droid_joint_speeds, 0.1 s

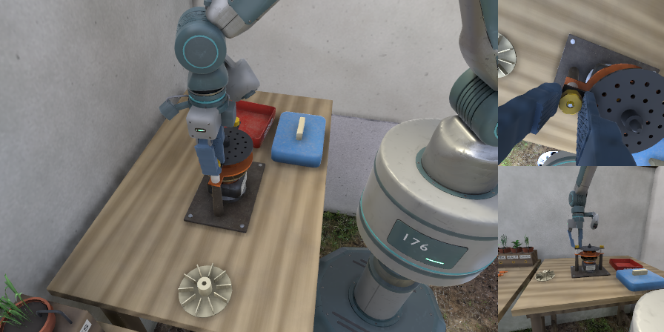R joints 55 27 103 -3 51 -165, 330 -438 170, -4 -1 -100, -93 -38 4, 24. Torso joints 163. Base. Camera 711 -124 620, -61 -38 -69, -52 85 0

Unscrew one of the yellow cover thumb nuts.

[0.00, 0.00, 0.00, 0.00, 0.00, 0.00, 0.62, 0.000, 0.000, 0.000, 0.00]
